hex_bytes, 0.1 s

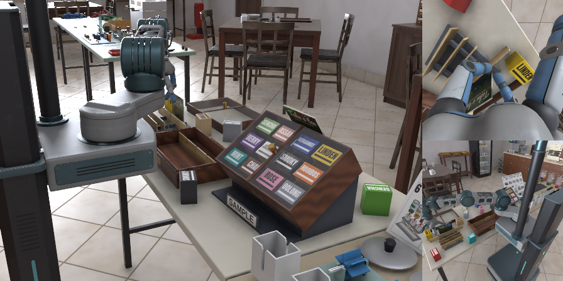R -196 502 1759, 0 100 0, 90 0 44, 12, tips 0 -16 158, 126 0 136, 0 16 158, -128 0 134. Base. Camera 594, 0 37 93, 100 -1 0

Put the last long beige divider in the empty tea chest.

7F980886A8087F5800EC5800800800800800800800800800800800800800800800
